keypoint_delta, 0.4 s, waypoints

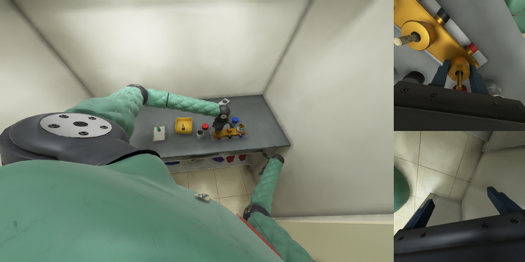R 569 1100 352, 0 100 0, 78 0 62, 110. L 162 813 554, 0 100 0, -78 0 -63, 40. Base. Head 34 55. Camera 1677, 0 83 56, 100 0 0

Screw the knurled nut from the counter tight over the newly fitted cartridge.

R500500500 L500500500537499521464499480 B500500500
